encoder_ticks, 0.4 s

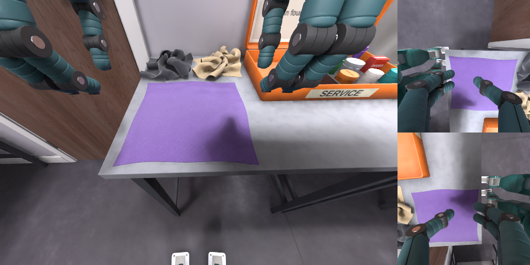R joints 108 53 -95 125 -82 69 91, 334 -85 142, 1 0 -100, -100 1 -1, 34, tips 0 -26 145, 12 25 147, -12 25 146. L joints 114 59 -104 128 -80 63 86, 332 124 141, 0 0 -100, 100 -1 0, 34, tips 0 26 145, 12 -24 146, -12 -24 146. Torso joints 485. Base. Head 0 52. Camera 183 0 214, 61 0 -79, 0 -100 0
3279,2648,973,3466,1113,2837,3086,34,0,-26,145,12,25,147,-12,25,146,3345,2718,866,3505,1133,2768,3021,34,0,26,145,12,-24,146,-12,-24,146,485,0,0,2048,2047,2641

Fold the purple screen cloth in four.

3224,2613,934,3488,1015,2802,3150,33,0,-26,145,12,25,147,-12,25,146,3282,2680,832,3523,1023,2727,3094,34,0,26,145,12,-25,146,-12,-25,146,485,0,0,2048,2047,2640
